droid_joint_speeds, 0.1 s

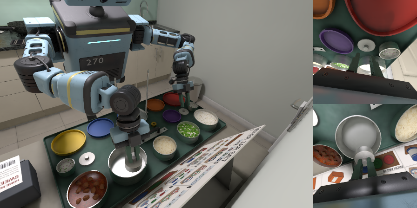R joints 110 16 -90 56 -101 80 -131, 684 -153 115, 24 -3 -97, 15 99 0, 14. L joints 100 63 -93 118 56 -62 54, 521 282 61, 49 -8 -87, 17 99 0, 30. Torso joints 451. Base. Camera 953 -313 572, -60 53 -59, 61 79 9

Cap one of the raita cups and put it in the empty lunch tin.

[-0.07, 0.01, -0.02, 0.00, -0.04, -0.08, 0.00, 1.00, 0.00, 0.00, 0.00, 0.00, 0.00, 0.00, 0.00, 0.73, 0.000, 0.000, 0.000, 0.00]
